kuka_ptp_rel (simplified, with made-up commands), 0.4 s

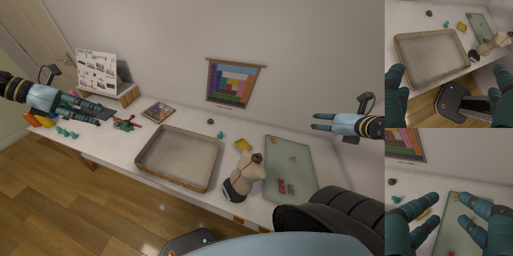R joints -43 32 81 134 64 -77 97, 304 -584 370, 71 -34 -62, -44 -90 0, 25, tips 19 -20 131, 19 20 131, -19 21 131, -19 -20 131. L joints 74 51 -49 84 -64 90 -109, 521 173 435, 2 -74 -68, -82 -40 41, 112, tips 19 66 131, 19 -66 131, -19 -66 131, -19 66 131. Torso joints 778. Base. Camera 126 -27 699, 65 -21 -73, -31 -95 0

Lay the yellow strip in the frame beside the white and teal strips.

R: PTP_REL {A1 0.00, A2 0.05, A3 -0.05, A4 0.04, A5 -0.06, A6 -0.01, A7 0.09}
L: PTP_REL {A1 0.00, A2 -0.04, A3 -0.01, A4 -0.13, A5 0.00, A6 0.04, A7 -0.08}
SET_base({forward -16.3, left -17.4, turn_left -0.31})
